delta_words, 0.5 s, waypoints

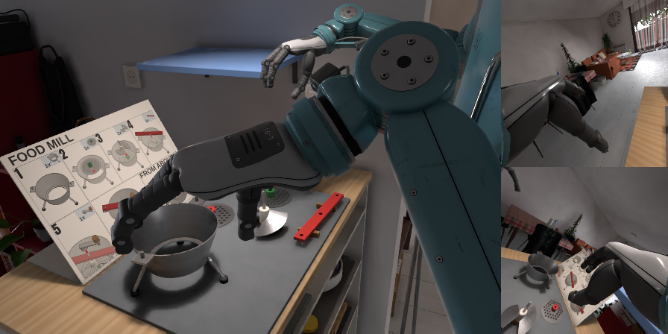R 60 224 871, -41 86 -29, -83 -49 -28, 54, tips 15 13 125, 21 81 126, 4 81 125. L -67 208 306, -42 88 24, 87 31 38, 96, tips 15 12 123, 21 -106 124, 4 -106 125. Base. Camera 550, -2 43 90, 100 6 0

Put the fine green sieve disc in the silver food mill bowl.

R left 11 down 35 away 32 tipaway 30 ccw 13 tipright 2 open 1t500500500i500500500m500500500 L right 0 B500500500
